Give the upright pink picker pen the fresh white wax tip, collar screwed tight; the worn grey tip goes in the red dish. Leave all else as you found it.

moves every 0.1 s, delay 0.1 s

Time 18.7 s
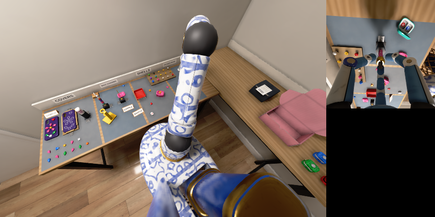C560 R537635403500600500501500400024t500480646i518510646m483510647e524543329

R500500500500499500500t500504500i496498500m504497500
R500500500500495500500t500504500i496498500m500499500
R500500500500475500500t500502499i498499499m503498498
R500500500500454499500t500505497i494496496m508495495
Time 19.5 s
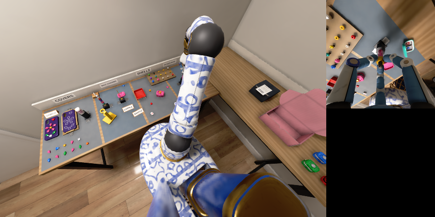C560 R537636403500600500572500431016t500484646i513508646m485508646e529543329

R500500500500441500500i491495495
R501500500500441500500t500509496e515503498
R501500500500440500500
R501500500500440500500
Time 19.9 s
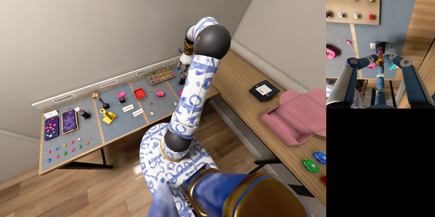C560 R536636403500600500599500512016t500484646i513508646m486508646e534544328

R501500499500440499500
R501500499500440499500e515504498
R501500500500441500500
R501500500500441500500
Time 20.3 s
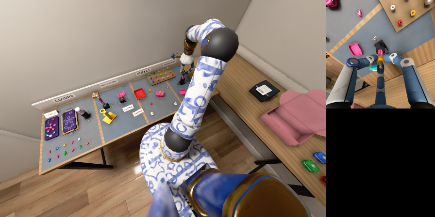C560 R537636403501600500553499585016t500484646i514508646m486508646e540545327

R500500500500440500500
R501500500500441500500e517508500
R501500500500441500500
R501500500500440500500i488495494m511493494
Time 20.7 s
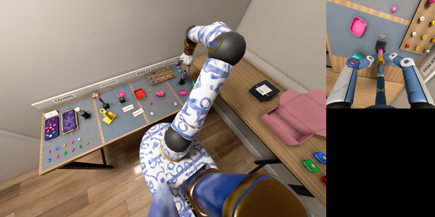C560 R537636403500600500469500595016t500484646i515508646m487508646e546548327

R500501500500441499500e516510500
R500500499500441499500
R500500499500440500500
R500501500500440500500
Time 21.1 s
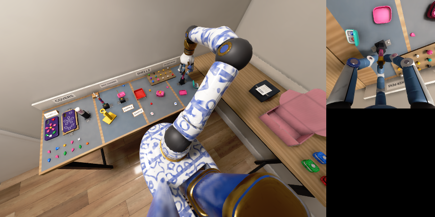C560 R537635403501600500407500537016t500485646i514508646m486508646e552552327

R500501500500441500500e517514501
R500500500500440500500
R501501499500440500500
R500501499500440500500e515515501
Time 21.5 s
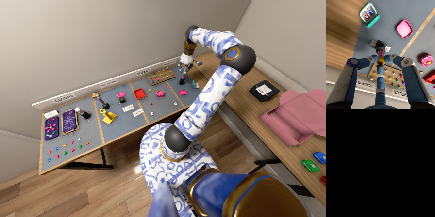C560 R536635404500600500413500452016t500485646i513509646m485508646e559557327

R500501499500441500500i491493495m513494493
R500501499500441500500
R500501499500440500500e512516502
R500501499500445500500
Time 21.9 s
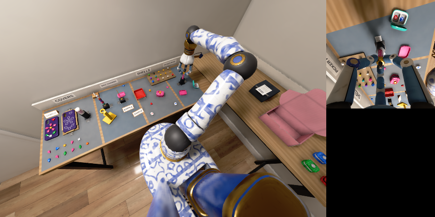C560 R537635404500600500482500402016t500484646i513508645m485508646e565563328

R500501499500465500500
R500501499500487500500i491496496m513494494
hold
hold
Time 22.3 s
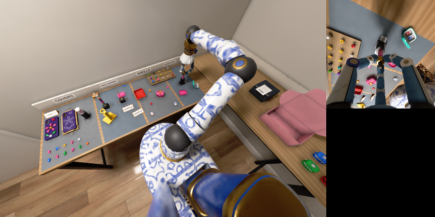C560 R537635404500600500535500406016t500484646i513507645m486508646e568567328

Rt500507497i493496497m510495496
R500501499500502500500t500502499i498499499m503498499
R500501499500505500500t500499500i501500500m499500500
R500501499499511500500t500499500i501501500m499501500
R500501500499530500500t500499500i502501500m499501500
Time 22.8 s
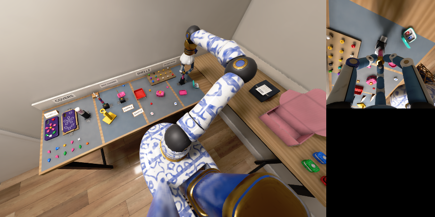C560 R537635403500600501533501405018t500483646i514508646m485508647e567567328

R500500500500548500500t500498500i502502500m498502500e492489499
R500499500500558500500t500497500i502502500
R500499500500559500500i501501500
R500500500499559500500i502501500m499501500e487486499
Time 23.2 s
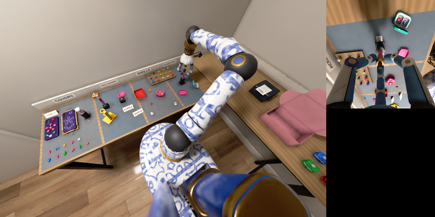C560 R537636403500600500472500404023t500480647i516509646m483510647e564563328

R499500500499559500500
R500499501500560500500i502501501
R500499500500559500500t500499500m499500500e487488498
R500499500500558500500
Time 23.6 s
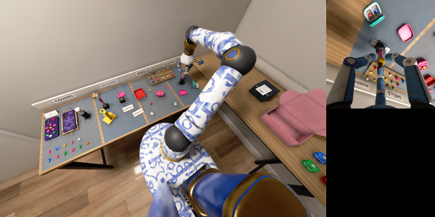C560 R537636403500600500408500460026t500479647i518510646m482511647e558556327

R500500500500559500500
R500499500500559500500e485489500
R500499500500559500500
R500500500500559501500
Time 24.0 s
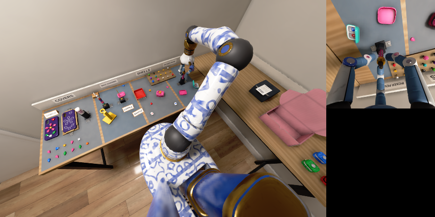C560 R537635403500600500411500545028t500478647i519511647m481510647e552551327

R499499500500559501500
R500499500500559500500e487494501
R500500500499559500500
R501500500500559500500
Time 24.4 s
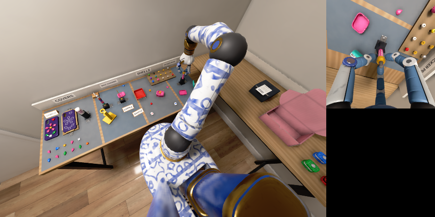C560 R537635403500600500477500597028t500478647i519511647m481510647e545548327

R500499500500558500500
R500499500500559500500
R500500500500559501500e489496501
R500500500500558500500
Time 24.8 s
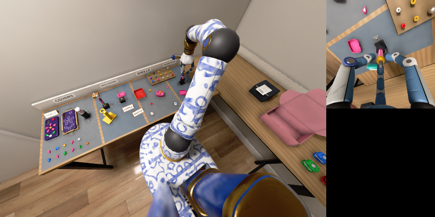C560 R537635403500600500560500580028t500478647i519511647m481510647e538545327

R500499500500559500500
R499499500500559500500
R500500500500559500500e490497501
R500500500500559500500
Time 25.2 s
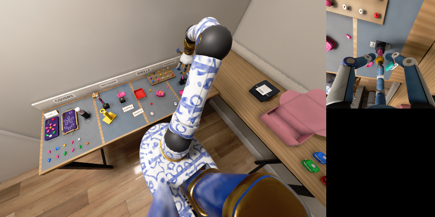C560 R537635403500600500600500506028t500478647i519511647m481510647e533544328

R500500500500558500500
R499499500500559500500
R500499500500559500500e489499501
R500500500500559500500
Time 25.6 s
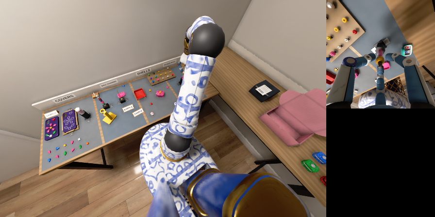C560 R537635403500600500568500427028t500478647i519511647m481510647e528543329

R500500500500555500500
R499499500500534500500
R500499500500513500500
hold
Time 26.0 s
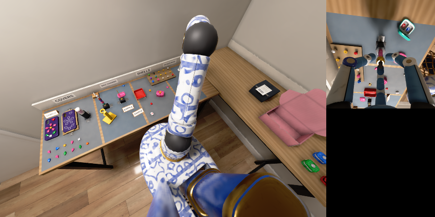C560 R537635403500600500502500400028t500478647i519511647m481510647e524543329

hold
Rt500503500i497498500m503499500
R500501500t500505500i495497500m505498500
Rt500505500
Rt500505500i495497500m505497500
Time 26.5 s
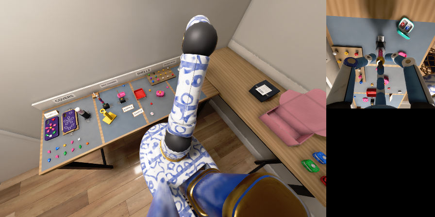C560 R537635403500600500500500400023t500480647i517510647m483510647e524543330

R500500500500499500500t500503500i497499500m500499500
R500500500500495500500t500503498i495497497m505497497
R500500500500475499500t500507496i490494494m510494494
R500500500500453499500t500510495i487492492m514492492
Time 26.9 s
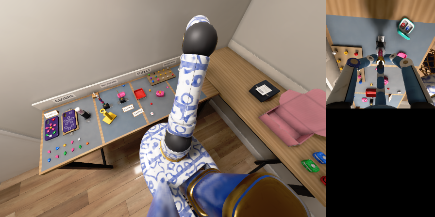C560 R537635403500600500504500400018t500483647i514509647m485509647e524543330

R500499500500443500500i488493493m513493493
R500500500500441500500t500509496i489493494m513494494
R500500500500440500500e514501497
R500499500500440500500
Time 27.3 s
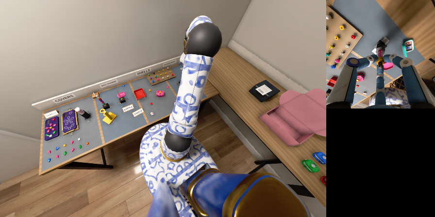C560 R536636403501600500572500431016t500484646i513508646m485507646e527543329

R501500500500441500500
R501500499500440500500
R501500499500441500500
R501500500500440500500e515504498
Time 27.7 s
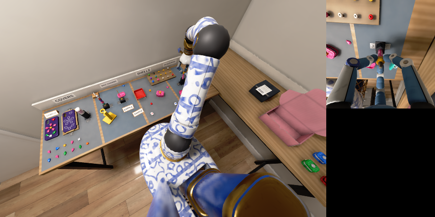C560 R537635403501600500599499512016t500484646i514508646m486507646e533543328

R500500500500440500500
R501500499500441500500
R501500499500440499500e515505499
R501500500500440499500
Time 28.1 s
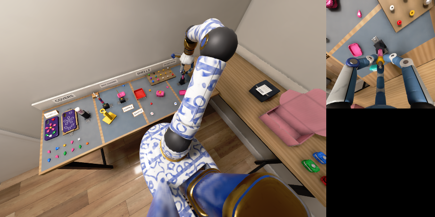C560 R536635403500600501554499584016t500484646i514508646m486508646e538545327

R501500500499441500500
R501500499499441500500
R501500500500441500500e517507499
R500500499500441500500
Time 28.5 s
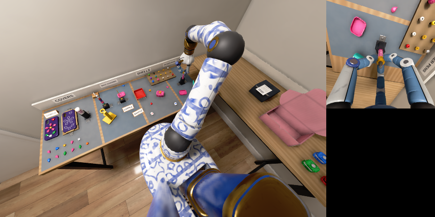C560 R537635403500600500469500595016t500484646i514508647m487508646e544547327

R501500500500440499500
R500501500500440499500e516510500
R500501499500440500500
R501500500500441500500i487492493m512494494
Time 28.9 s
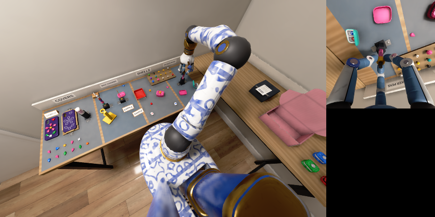C560 R537635404501600500407501536016t500484646i514508647m486508646e551551327

R500500500500440500500
R500501500500441500500e517514501
R501501499500441500500
R501500499500440500500
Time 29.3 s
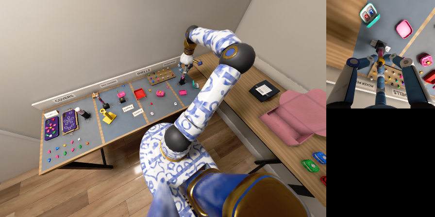C560 R537635404500600500412500452016t500484646i514508646m486508647e558556327

R500500499500440500500e514515501
R500501499500441500500
R500501499501440500500
R500500500501445500500i489494494m514495493e513517502
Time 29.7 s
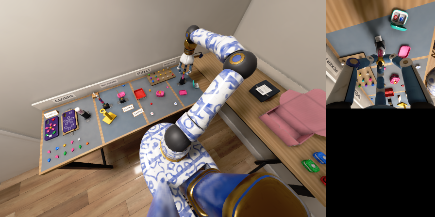C560 R536635403500600500482500402016t500484646i513507646m485508647e564562328

R500496500500465500500
R500491500500487500500e504506501
R499485499e502502500
R500483499
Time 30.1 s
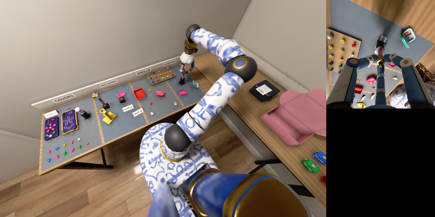C560 R537633403500600500535500406016t500484646i514508646m486509646e567567328

R500485500e499499501
R500488500i488492493m510494494e500501502
R500493500i489490493m507495496e500501502
hold
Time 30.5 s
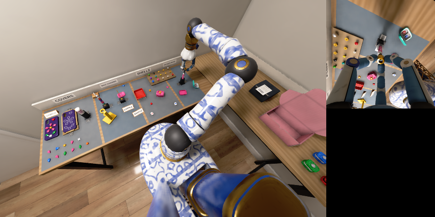C560 R537627403500600501535501406015t500483646i513510646m490508645e568567328

Ri490488493m506496497
hold
R500499502500501500500t500508496i492488494m504497498
R502492510500506500500t500507496i494490495m502499499
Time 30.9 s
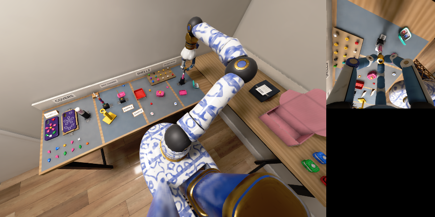C560 R537626403500600501535500406015t500483647i513510646m490507645e568567328

R505488520500513500500t500507497i494489495
R507496530499521500500t500509496m501499499
R509510535499524499500i493490495m502498499
R508527532500521499500t500511496i491489494m503498499
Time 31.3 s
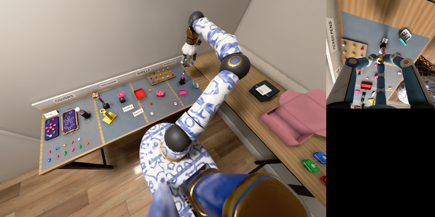C560 R539624411500600500517500401016t500482647i514508646m489507645e562568334

R506541525501517499500t500512495i490488493m504497498
R505549518501513499500e500527515
R504550515501511499500
R504548512501509500500
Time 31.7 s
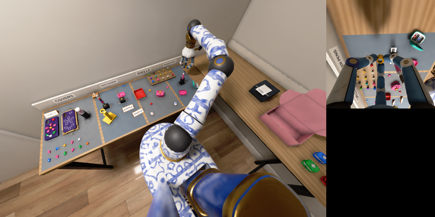C560 R541639422500600499491499400015t500482647i514508646m490507645e558578344

R502543509501507500500i490487493m503497499
R502531505
R501519502
R500512500t501510495i491489494m501498499
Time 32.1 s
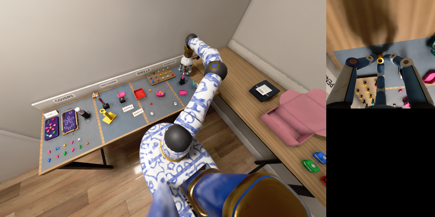C560 R543656426500600499480500402015t500482647i514508646m489507645e558586347

R500509500t501509496i493491495m499499500
R500504500t501509496
Rt501509496i492490494m501498499
Rt501510496i491489494m503498499
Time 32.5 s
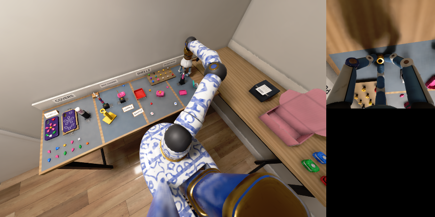C560 R543659427500600500481500402016t500482646i514508646m488507646e558588348

Rt501511495i490488493m504497498
Rt501508496i492492495m503498498
Rt500503499i497497499m501500500
Rt500499500i501500500m499501500
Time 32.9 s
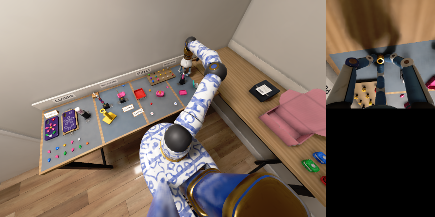C560 R543660427500600501481501402015t500482646i514509646m489506645e559587348

Rt500498500i501501500m498501500
R500503500499499500500t500498500i502501500m497501500
Rt500497500i503501500m497501500
R500501500500499500500t500496501m497501500
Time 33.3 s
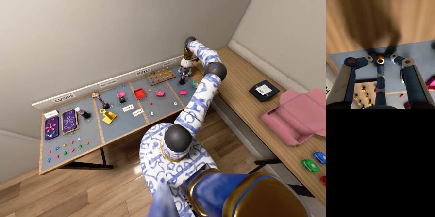C560 R543660427501600500481500402018t500482645i515510645m487508645e558588348

R500496500i504501501
R500488500t500496501
R499475498t500499501m497502501e500491497
R498465494e501485494
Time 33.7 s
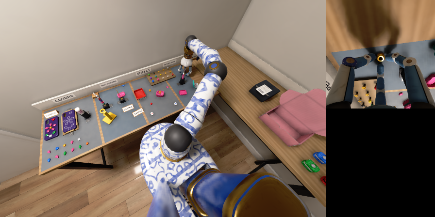C560 R542656427501600500482500402025t500477646i518511646m484508645e558586347

R497455490t500501500m497502501e501478490
R496448487
R496447484
R495450480
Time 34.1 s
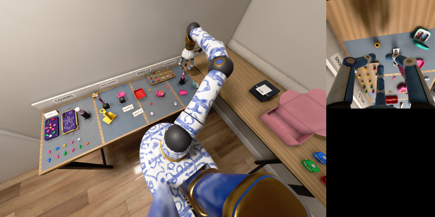C560 R541636422501600501482501402027t500478646i519511646m482510646e559577343

R492460470499501501500
R490475463e514476470
R491499465499501501500e517486474
R493518474e515496482
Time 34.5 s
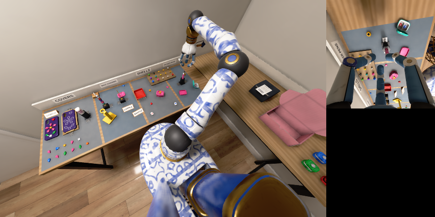C560 R538623409501600501481501402027t500478646i519511646m481510646e561565333

R496523485
R499518495
R500512499
R500509500
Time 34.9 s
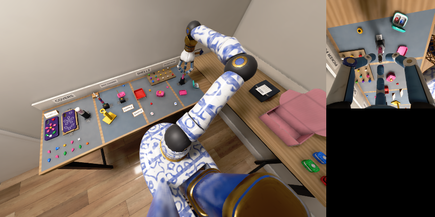C560 R536631403500600500480500402027t500478646i519511646m481510646e566565328

R500505500
hold
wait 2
Rt500505500i497498500m504498500
hold
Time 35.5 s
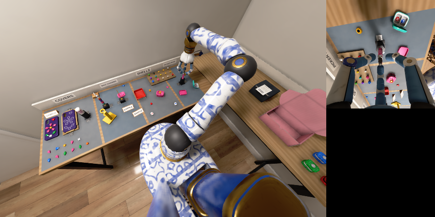C560 R536633404500600500480500402027t500478646i519511646m481510646e566565328

Ri497498500m504498500
Rt500505500i496498500m504498500
Ri497498500m504498500
Rt500505500i496498500m504498500
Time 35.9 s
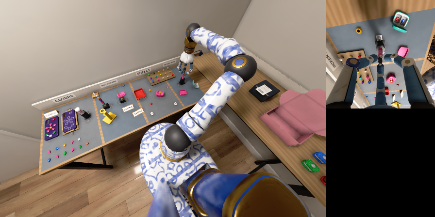C560 R536633404500600500480500402018t500484646i515509646m485508647e566565328

Rt500505500i496498500m504498500
Rt500505500i496498500m504497500
Rt500505500i496497500m504497500
Rt500501499i499499499m501499499
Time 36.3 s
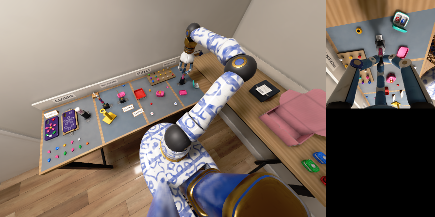C560 R536633404500600500480500402008t500490647i511507647m489506647e566565328

Rt500504497i496497497m506497496
Rt500506496i493496496m508496495
R500498500m507496496
R500493500t500505498
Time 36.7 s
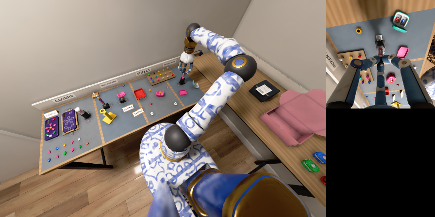C560 R536633404500600500480500402006t500490646i511506646m491506646e566565328

R496489498503502497500i494497497
R490487496508504494500
R481489491514506490500
R473494487520508486500e481463475
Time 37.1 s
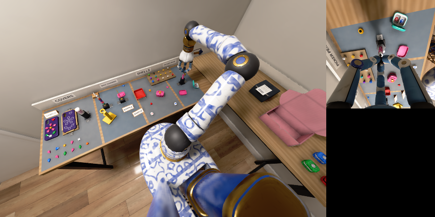C560 R535629403504600505478506403006t500491646i510506646m491506646e565561325

R468500485524509484500e470460476
R466503484526510484500e458460480
R462504482528510487500e449464487
R457506479529511490500e445473497
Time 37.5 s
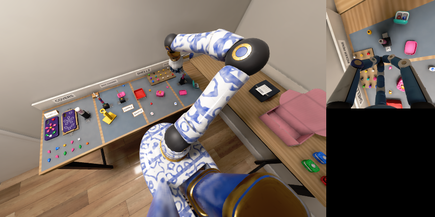C560 R523628398529589535472543414006t500491646i510506646m491506646e552544316

R452507477529511496500e450486509
R448509476527510504500e460498518
R447510475521509512500e470505523
R446511475515509519500e477508522
